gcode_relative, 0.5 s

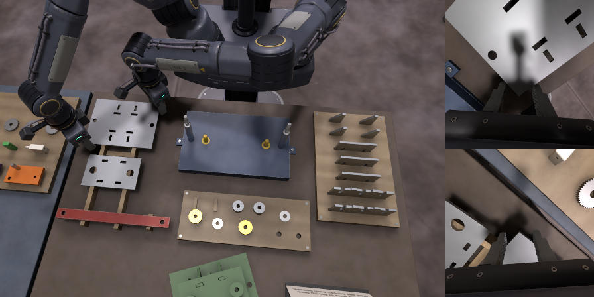R 431 -428 22, -1 1 -100, -70 -71 0, 43. L 297 -244 21, 3 -2 -100, -70 -71 0, 42. Base. Camera 765 11 801, -40 -5 -91, -10 100 -2

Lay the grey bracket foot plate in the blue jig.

T1 G91 G1 X0.1 Y0.9 Z12.7 A0.0 B0.0 C-0.5 S39.9
T2 G91 G1 X0.0 Y-1.2 Z12.2 A0.0 B0.0 C0.0 S39.7
